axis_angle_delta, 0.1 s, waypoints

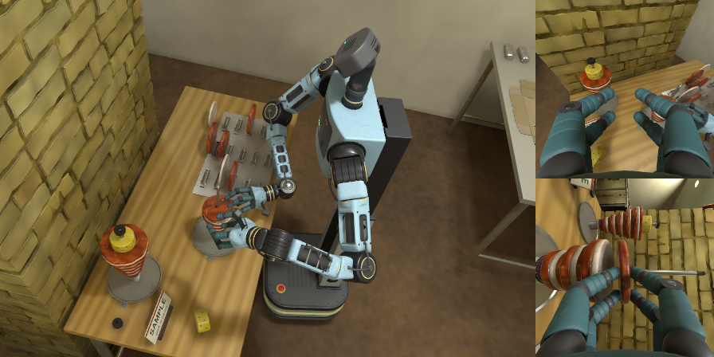R 421 142 204, 95 32 -7, 7 2 100, 7, tips 19 -12 130, 19 12 131, -19 11 131, -19 -12 130. L 451 387 440, 72 -49 -48, -57 -83 0, 26, tips 19 21 131, 19 -21 131, -19 -21 131, -19 21 131. Base. Camera 421 1056 1531, -8 -61 -78, -99 0 10

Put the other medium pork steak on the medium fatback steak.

right position: 0.0 0.0 -0.2; rotation: -0.70 0.37 0.61 0.2; gripper: 1.5; thumb: 0.0 -0.4 0.0; index: 0.0 0.5 0.0; middle: 0.0 0.5 0.0; ring: 0.0 -0.4 0.0
left position: 0.0 0.0 0.0; rotation: 0.79 -0.57 0.23 1.0; gripper: 2.6; thumb: 0.0 0.0 0.0; index: 0.0 0.0 -0.1; middle: 0.0 0.0 0.0; ring: 0.0 0.0 0.0
base: 0.0 0.0 0.0
